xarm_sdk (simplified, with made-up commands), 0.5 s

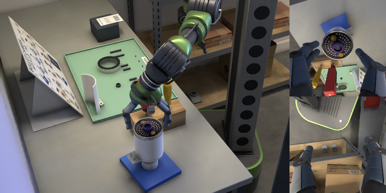R 116 -245 656, 6 15 -99, 91 40 12, 126, tips 0 -75 146, 12 74 147, -12 74 147. L 339 734 1060, -1 0 -100, 99 12 -1, 93, tips 0 55 146, 12 -54 147, -12 -54 147. Base. Camera 298 1639 1902, 4 -77 -63, -100 -1 -4
right.set_servo_cartesian([115.6, -245.4, 655.7, 173.3, -6.7, 114.6])
right.set_gripper_position(850)
right.move_thumb(0.0, -74.9, 145.6)
right.move_index(11.5, 73.7, 146.7)
right.move_middle(-11.5, 73.7, 146.7)
left.set_servo_cartesian([339.3, 733.6, 1059.6, -179.7, 0.2, 97.1])
left.set_gripper_position(624)
left.move_thumb(0.0, 55.5, 145.7)
left.move_index(11.5, -54.1, 146.8)
left.move_middle(-11.5, -54.2, 146.8)
base.move(0.0, 0.0, 0.0)

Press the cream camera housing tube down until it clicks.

right.set_servo_cartesian([115.5, -245.3, 655.6, 173.3, -6.7, 114.7])
right.move_index(11.5, 73.6, 146.8)
right.move_middle(-11.5, 73.6, 146.8)
left.set_servo_cartesian([339.6, 733.5, 1049.0, -179.7, 0.2, 97.3])
left.set_gripper_position(678)
left.move_thumb(0.0, 59.5, 145.4)
left.move_index(11.5, -58.2, 146.5)
left.move_middle(-11.5, -58.4, 146.5)
base.move(0.1, 0.1, 0.0)
